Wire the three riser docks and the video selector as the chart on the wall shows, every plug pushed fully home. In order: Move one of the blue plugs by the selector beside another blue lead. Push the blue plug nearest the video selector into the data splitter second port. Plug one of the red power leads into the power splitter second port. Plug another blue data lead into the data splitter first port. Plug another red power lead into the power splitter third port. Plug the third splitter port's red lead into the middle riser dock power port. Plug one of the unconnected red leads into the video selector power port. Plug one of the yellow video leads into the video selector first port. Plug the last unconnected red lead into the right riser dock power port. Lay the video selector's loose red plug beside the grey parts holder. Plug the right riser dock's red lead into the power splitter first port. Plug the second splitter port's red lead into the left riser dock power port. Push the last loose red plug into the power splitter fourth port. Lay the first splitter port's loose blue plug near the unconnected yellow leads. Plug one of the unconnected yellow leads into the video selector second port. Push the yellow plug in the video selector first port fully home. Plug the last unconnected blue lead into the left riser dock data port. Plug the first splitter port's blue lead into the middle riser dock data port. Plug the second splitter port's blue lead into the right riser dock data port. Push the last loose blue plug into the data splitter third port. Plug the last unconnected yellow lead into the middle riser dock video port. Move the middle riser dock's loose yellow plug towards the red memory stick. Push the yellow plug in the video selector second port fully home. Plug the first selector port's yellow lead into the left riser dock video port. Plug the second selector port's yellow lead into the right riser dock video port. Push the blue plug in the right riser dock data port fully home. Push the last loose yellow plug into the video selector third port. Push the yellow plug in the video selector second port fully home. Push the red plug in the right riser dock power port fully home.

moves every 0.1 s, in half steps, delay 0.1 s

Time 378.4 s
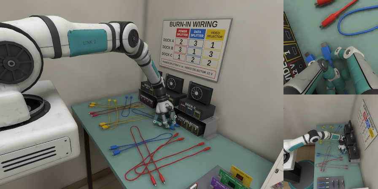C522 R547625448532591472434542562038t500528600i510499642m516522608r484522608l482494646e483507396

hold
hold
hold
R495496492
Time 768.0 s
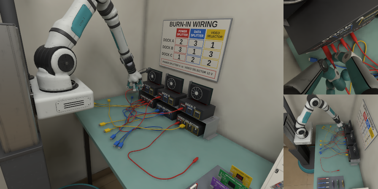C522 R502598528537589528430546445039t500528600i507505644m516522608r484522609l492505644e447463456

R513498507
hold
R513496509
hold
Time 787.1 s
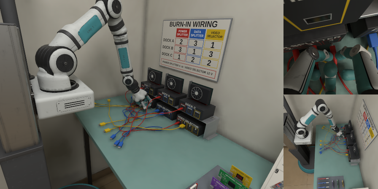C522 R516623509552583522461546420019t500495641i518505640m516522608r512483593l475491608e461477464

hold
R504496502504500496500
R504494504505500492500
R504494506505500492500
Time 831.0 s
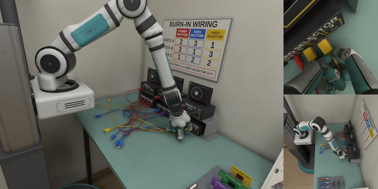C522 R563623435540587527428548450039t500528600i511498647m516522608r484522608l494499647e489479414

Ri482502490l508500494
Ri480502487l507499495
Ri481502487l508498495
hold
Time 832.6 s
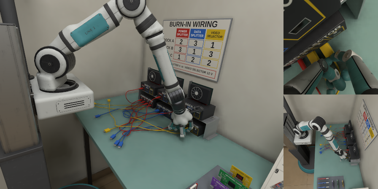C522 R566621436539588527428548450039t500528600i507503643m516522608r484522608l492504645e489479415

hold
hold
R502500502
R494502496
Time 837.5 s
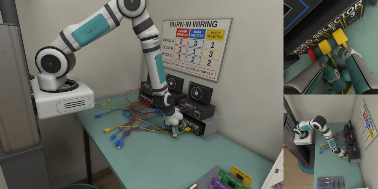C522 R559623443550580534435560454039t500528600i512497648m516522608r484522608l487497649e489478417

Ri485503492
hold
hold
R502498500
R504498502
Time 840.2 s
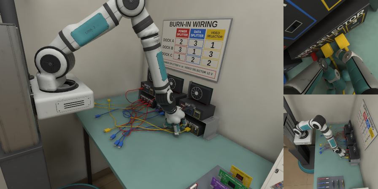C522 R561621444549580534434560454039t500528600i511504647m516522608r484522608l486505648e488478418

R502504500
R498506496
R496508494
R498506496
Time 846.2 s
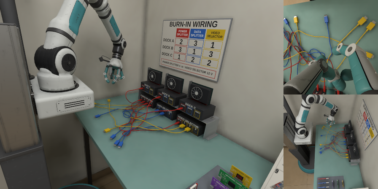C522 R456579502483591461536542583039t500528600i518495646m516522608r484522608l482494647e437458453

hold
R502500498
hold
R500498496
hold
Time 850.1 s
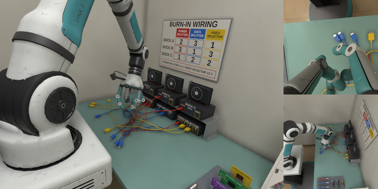C522 R488584414483591461535542583039t500528600i518495646m516522608r484522608l482494647e469463366

R500546498e500544504
R500542496e500542502
R500538496e500540500
R500536498e500540500
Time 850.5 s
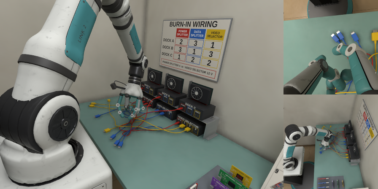C522 R488595414483591461535542583039t500528600i518495646m516522608r484522608l482494647e469472366

R500528498e498538496
R498514498e498524494
hold
hold
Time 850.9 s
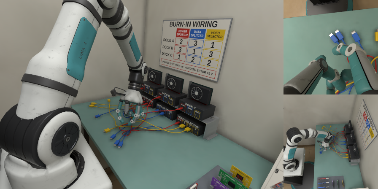C522 R488600414483591461535542584039t500528600i518495646m516522608r484522608l482494647e469478365

hold
hold
R494512506
R489528515
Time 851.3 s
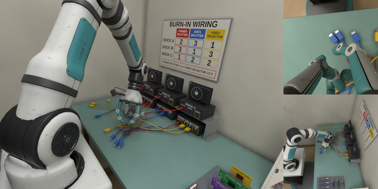C522 R488600414483591461535542583039t500528600i518495646m516522608r484522608l482494647e469478366

R482544526
R478550530500502500500
R482540524
R489524513
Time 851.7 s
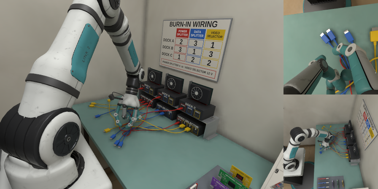C522 R484610420483590461536543583039t500528600i518495646m516522608r484522608l482494647e470484375

R494510504
R498502500
hold
hold
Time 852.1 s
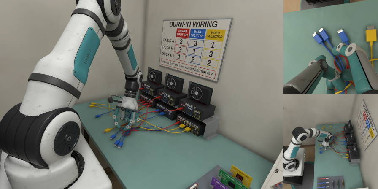C522 R483612422483591461536542583039t500528600i518495646m516522608r484522608l482494647e470485376

Ri504499500l496499500
hold
hold
hold
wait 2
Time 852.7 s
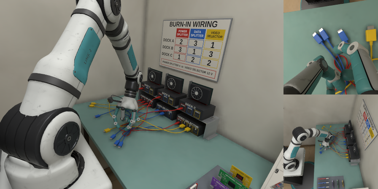C522 R483612422483591461536542583039t500528600i521493646m516522608r484522608l479493647e470485376

hold
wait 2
R507514483500492500500
R514530469500482500500
R515536463500478500500
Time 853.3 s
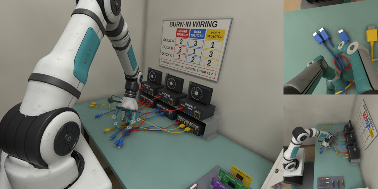C522 R484614420485590460532543584039t500528600i521493646m516522608r484522608l479493647e470486376

R513534465500480500500
R508532479500488500500
R501528492
R500520498
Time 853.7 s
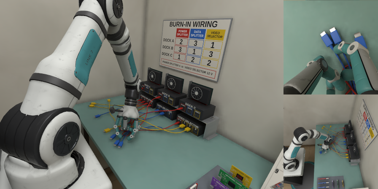C522 R487622414489590458522543588039t500528600i521493646m516522608r484522608l479493647e472488378

R500512498
Ri501499501
R498500496i502498502
R490500499i504498503l500501500
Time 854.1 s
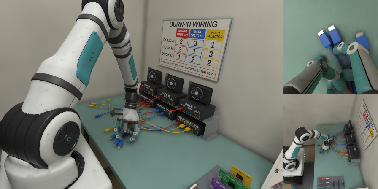C522 R487624414489590459522543588039t500528600i520494646m516522608r484522608l479493647e472489379

R482500501i505498504l500501499
R478500502i505499503
R480500500502500500500i504501501l503502498
R494500494i506502501l501500500
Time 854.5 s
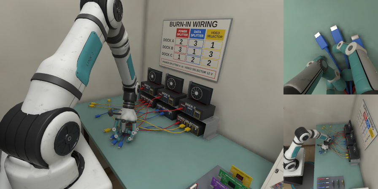C522 R483624415489590459522543588039t500528600i520491647m516522608r484522608l479494646e470488380

R507500487i508504500
R507500481i508504500l499499501
R500500476i505503499
R494502472i500499500
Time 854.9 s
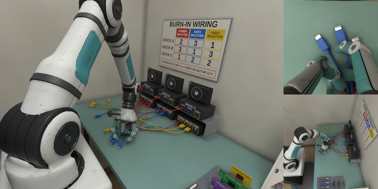C522 R484624413489591459522542588039t500528600i525497646m516522608r484522608l479493646e470487378

R494502474i496493501
R497500484i492488502
R500498496i489488501
Ri490490500
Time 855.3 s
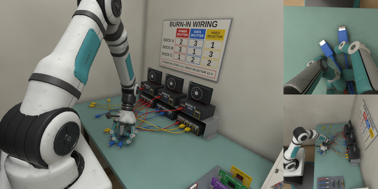C522 R483625410489591459523542588039t500528600i520489647m516522608r484522608l479493646e470486377

Ri499501500
Ri505507500
Ri507508500
Ri505505500
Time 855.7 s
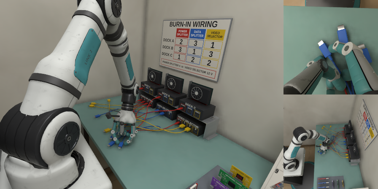C522 R483624410489591459523542588039t500528600i517490647m516522608r484522608l479493647e470486377

hold
R500498494500498500500
R501498492500496500500
R501498492
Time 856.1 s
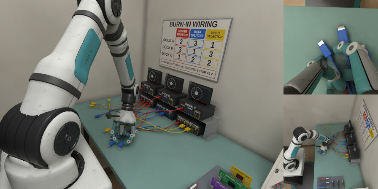C522 R483624409490591459522542588039t500528600i521493647m516522608r484522608l479493647e470486377

Ri501500500
hold
hold
Ri494502500l506502500
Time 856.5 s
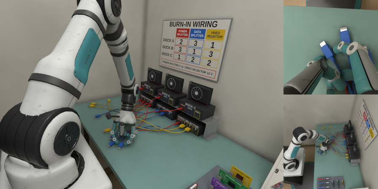C522 R483624409490591459521542588039t500528600i521493647m516522608r484522608l479493647e470486377

hold
Ri495502500l506502500
Ri497501500l508503499
Ri497501499l509504498
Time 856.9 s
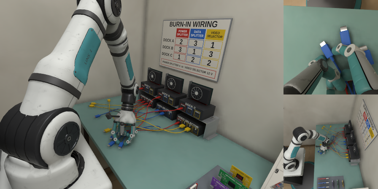C522 R484624409490591459521542588039t500528600i516495647m516522608r484522608l483494647e470486377

Ri499501500l510505497
Ri499501499l509505495
Rl506505494
Ri497500498l500504497
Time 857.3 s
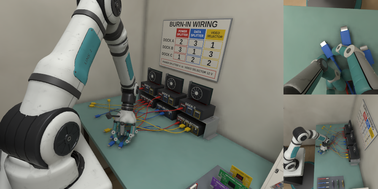C522 R484624409490591459521542588039t500528600i517495647m516522608r484522608l487496647e470486377

Ri496500497l497501498
Ri495500497l496498499
Ri495500498l496496500
Rl498494502
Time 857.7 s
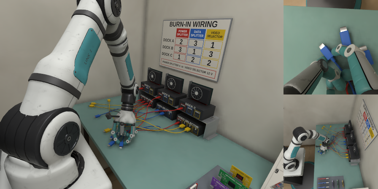C522 R483624409490591459521542588039t500528600i514495645m516522608r484522608l483497645e470486377

Ri498500501l501494503
Ri501500503l507497501
Ri488505496l509505500
Ri482507488l518510489
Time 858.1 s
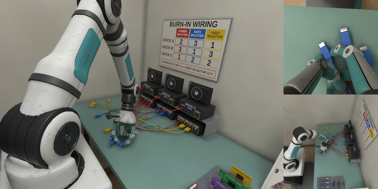C522 R484624409490591459521542588039t500528600i513495647m516522608r484522608l483491648e470486377

hold
Ri485502490
Ri487497493
Ri488495493
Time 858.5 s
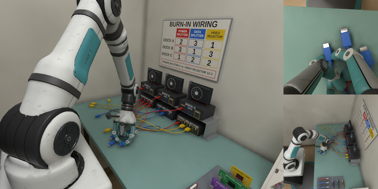C522 R483624409490590459521543588039t500528600i510502644m516522608r484522608l484494647e470486377

Ri488495494
Ri488495494l516508490
hold
hold
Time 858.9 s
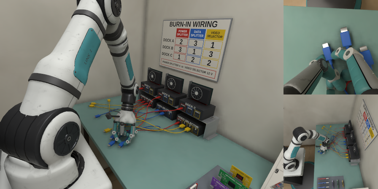C522 R483624409490591459521542588039t500528600i510500644m516522608r484522608l484494647e470486377

R500490498
R500478498
R500464498
R500454498
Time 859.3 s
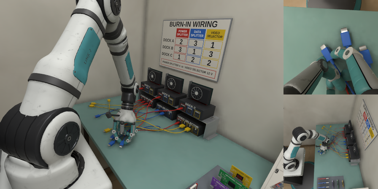C522 R483621409490591459521542588039t500528600i510498645m516522608r484522608l483499647e469484374

R500468498
hold
R500498498
hold
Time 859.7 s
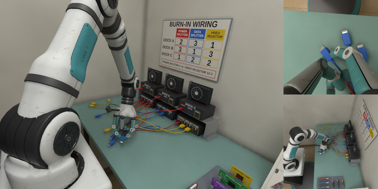C522 R484616409490591459521542588039t500528600i510497645m516522608r484522608l482499647e468482372

R500494496500498500500
R503472492500494500500
R511452483500486498500
R523454462498468498500
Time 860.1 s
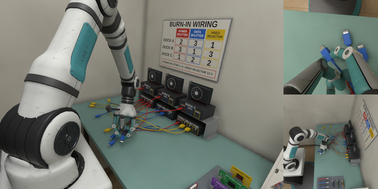C522 R484612408492591459518542589039t500528600i510497645m516522608r484522608l482499647e467479368

R536466443496450500500
R546476444498442500500
R547482454498440500500
R548482470496440498500
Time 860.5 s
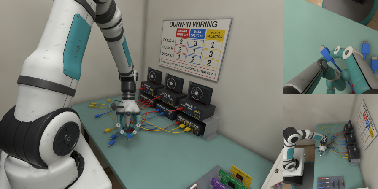C522 R493606397508590457484543589039t500528600i510497645m516522608r484522608l482499647e465473358

R549482488496440496500
R550482502498440498500
R551482512498442498500
R552482522500442496500
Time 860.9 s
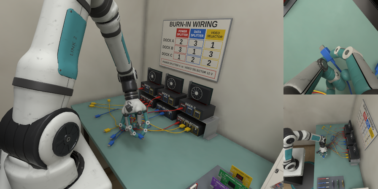C522 R505602396526589463447545572039t500528600i510497645m516522608r484522608l482499647e464471354

R551482532500440496500
R548482542498440496500
R542482553500442496500
R535482565500442498500
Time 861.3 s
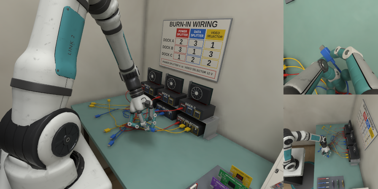C522 R516598405542588478422547541039t500528600i510497645m516522608r484522608l482499647e464470352

R528482578500440498500
R521484593502442496500
R514484605502444496500
R513488611502446498500
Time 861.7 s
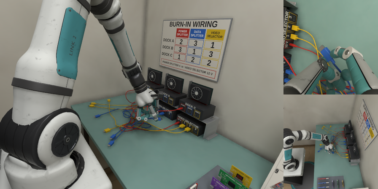C522 R522595424549587498413549504039t500528600i510497645m516522608r484522608l482500647e465472356

R513492615502448498500
R521504615502454498500
R529520608504462498500
R539548591504472500500
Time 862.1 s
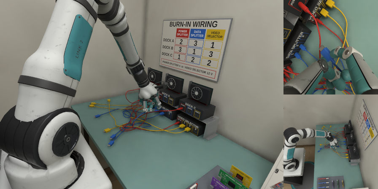C522 R527595450548587515418550472039t500528600i510497645m516522608r484522608l482500647e469479367

R544572571502482500500
R540586545502492500500
R530588524
R521570510504500500500
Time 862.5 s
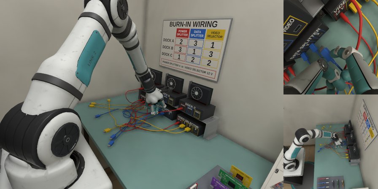C522 R536611464545587521422550462039t500528600i510496645m516522608r484522608l482500647e477492381

R514548505
R506524500502500500500
hold
hold
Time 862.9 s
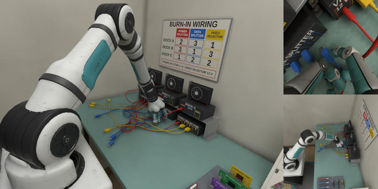C522 R538621466545586522422551463039t500528600i510496645m516522608r484522608l483501646e479496384

hold
hold
R506500502506508496500
R510500505511516491500
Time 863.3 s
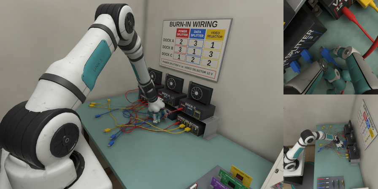C522 R538621466546586522422551464039t500528600i510496645m516522608r484522608l483501646e479497384

R511500507513518489500
R511500507513518489500
R510500505509512493500
R508500503
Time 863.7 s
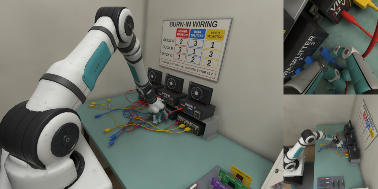C522 R541621467555580523422559479039t500528600i510495645m516522608r484522608l483501646e479499386

hold
hold
hold
R502494500504508504500
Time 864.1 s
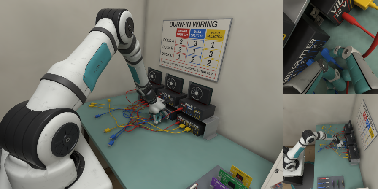C522 R542621468556580523422560480039t500528600i510495645m516522608r484522608l483501646e479499386

R504492502509516507500
R506494504506512506500
R506496504
R506498502500502502500
